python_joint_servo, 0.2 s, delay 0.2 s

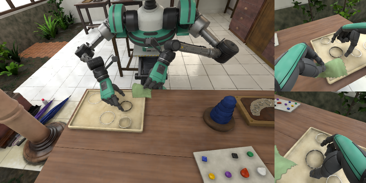R joints 51 52 -38 113 62 -61 46, 556 -125 46, -6 48 -88, 99 12 0, 55, tips 15 -1 124, 15 95 125, 6 44 74, -9 40 66, -21 39 60. L joints 69 42 -59 126 46 -71 79, 491 -11 88, -4 -50 -86, -100 7 0, 0, tips 15 -37 125, 17 -50 125, 6 -45 63, -10 -43 56, -22 -42 51. Torso joints 161. Base. Camera 951 39 515, -70 -14 -70, -11 99 -9
right.servo_j([0.890, 0.907, -0.659, 1.967, 1.080, -1.061, 0.802])
right.gripper.move(0.055)
right.move_thumb(0.015, -0.001, 0.124)
right.move_index(0.015, 0.095, 0.125)
right.move_middle(0.006, 0.044, 0.074)
right.move_ring(-0.009, 0.040, 0.066)
right.move_little(-0.021, 0.039, 0.060)
left.servo_j([1.204, 0.739, -1.025, 2.191, 0.807, -1.231, 1.385])
left.gripper.move(0.000)
left.move_thumb(0.015, -0.037, 0.125)
left.move_index(0.017, -0.050, 0.125)
left.move_middle(0.006, -0.045, 0.063)
left.move_ring(-0.010, -0.043, 0.056)
left.move_little(-0.022, -0.042, 0.051)
torso.move(0.161)
base.move(0.000, 0.000, 0.000)

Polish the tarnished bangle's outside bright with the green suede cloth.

right.servo_j([0.876, 0.901, -0.660, 1.962, 1.061, -1.046, 0.826])
right.gripper.move(0.056)
right.move_thumb(0.015, -0.002, 0.124)
left.move_thumb(0.016, -0.053, 0.120)
left.move_index(0.019, -0.037, 0.119)
left.move_middle(0.006, -0.044, 0.063)
left.move_little(-0.021, -0.042, 0.051)
